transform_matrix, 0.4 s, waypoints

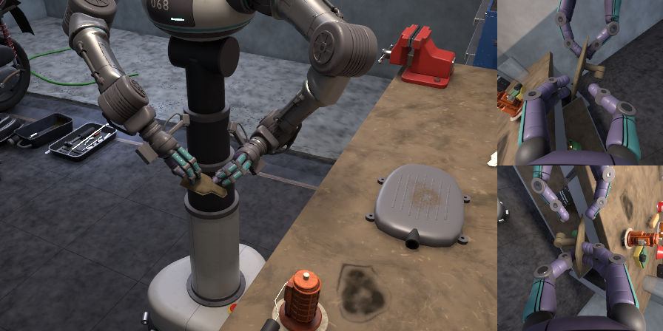R 345 190 93, -9 67 -74, 30 72 62, 1, tips 0 -7 96, 8 6 95, -8 5 95. L 306 219 75, 96 -20 -18, -27 -76 -59, 20, tips 0 15 95, 8 -16 96, -8 -16 96. Camera 890 586 555, -74 -39 -55, -47 88 0
right matrix: -0.950 0.300 -0.085 0.345 0.168 0.724 0.669 0.190 0.262 0.621 -0.738 0.093; gripper: 0.001; thumb: 0.000 -0.007 0.096; index: 0.008 0.006 0.095; middle: -0.008 0.005 0.095
left matrix: 0.018 -0.267 0.964 0.306 -0.614 -0.764 -0.200 0.219 0.789 -0.588 -0.178 0.075; gripper: 0.020; thumb: 0.000 0.015 0.095; index: 0.008 -0.016 0.096; middle: -0.008 -0.016 0.096

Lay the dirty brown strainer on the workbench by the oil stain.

right gripper: 0.000; thumb: 0.000 0.023 0.070; index: 0.008 -0.023 0.071; middle: -0.008 -0.023 0.072
left matrix: 0.026 -0.268 0.963 0.319 -0.612 -0.767 -0.196 0.217 0.791 -0.584 -0.184 0.073; gripper: 0.001; index: 0.008 -0.015 0.096; middle: -0.008 -0.014 0.096
